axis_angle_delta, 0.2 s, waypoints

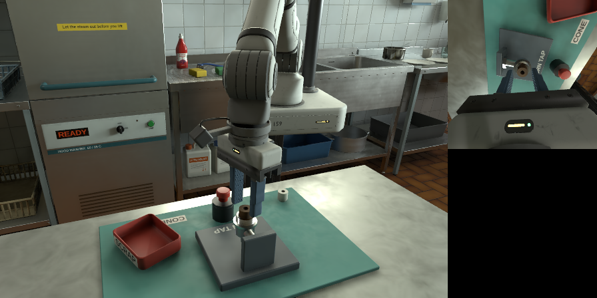R 676 -255 119, 0 1 -100, -88 -47 0, 40. Base. Camera 1156 -368 439, -90 14 -40, 15 99 1

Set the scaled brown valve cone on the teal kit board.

position: 0.0 0.0 -1.1; rotation: -0.37 -0.93 0.02 0.1
